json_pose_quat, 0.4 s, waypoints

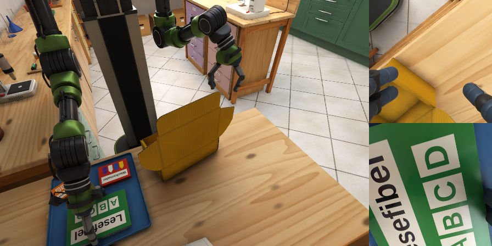R 652 -244 799, -1 0 -100, -98 20 1, 122, tips 0 -77 144, 12 60 146, -12 64 147. L 445 311 974, 12 -12 -99, 68 73 -1, 70, tips 0 44 145, 12 -43 147, -12 -43 147. Base. Camera 993 -71 1407, -68 26 -69, 39 92 -5
{"right": {"position": [0.652, -0.244, 0.799], "rotation": [0.006, 0.631, -0.775, -0.003], "gripper": 0.122, "thumb": [0.000, -0.077, 0.144], "index": [0.012, 0.060, 0.146], "middle": [-0.012, 0.064, 0.147]}, "left": {"position": [0.445, 0.311, 0.974], "rotation": [0.078, 0.366, 0.927, -0.036], "gripper": 0.070, "thumb": [0.000, 0.044, 0.145], "index": [0.012, -0.043, 0.147], "middle": [-0.012, -0.043, 0.147]}, "base": [0.000, 0.000, 0.000]}

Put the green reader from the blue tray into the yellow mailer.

{"right": {"position": [0.652, -0.244, 0.839], "rotation": [0.009, 0.633, -0.774, 0.001], "gripper": 0.107, "thumb": [0.000, -0.045, 0.151], "index": [0.012, 0.030, 0.146], "middle": [-0.012, 0.035, 0.148]}, "left": {"rotation": [0.077, 0.363, 0.928, -0.038], "gripper": 0.068, "index": [0.012, -0.042, 0.147]}}
